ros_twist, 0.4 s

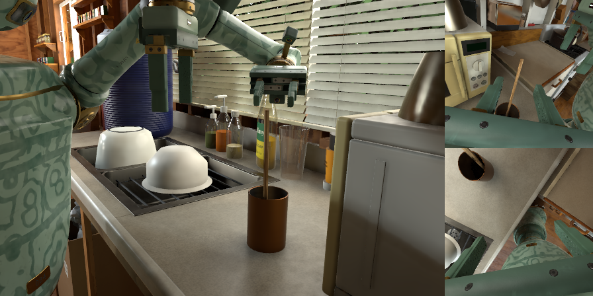R 412 13 273, 0 0 -100, 0 -100 0, 110. L 554 156 263, -5 -95 -32, -100 5 0, 49. Camera 571 -477 320, -17 96 -23, 98 18 1

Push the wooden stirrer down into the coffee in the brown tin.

finished: true
